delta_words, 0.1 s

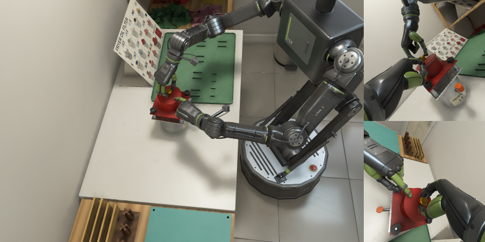R -158 1096 924, 1 100 2, -72 2 -69, 25, tips 15 29 124, 24 68 125, 6 69 125, -9 40 63, -21 39 56. L -105 1150 845, -41 81 41, 57 58 -58, 0, tips 33 -78 95, 29 -110 122, 5 -40 64, -10 -38 58, -22 -37 55. Base. Camera 2087, -8 82 57, 100 9 0

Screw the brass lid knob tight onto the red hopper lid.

R left 2 up 1 away 1 tipnear 1 ccw 26 close 3t500502501i500497501m500500501r499500503l500500504 L down 4 tipnear 1t500500500i500504501m500500500r500500500l500500500 B500500500
